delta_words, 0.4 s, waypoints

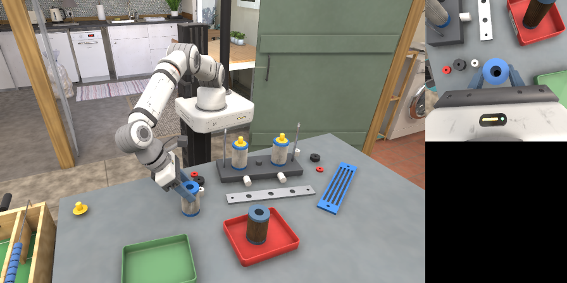R -63 506 581, 56 82 8, 14 0 -99, 52. Camera 583, 0 51 86, 100 0 0

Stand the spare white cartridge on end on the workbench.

R right 0 tipaway 1 open 20
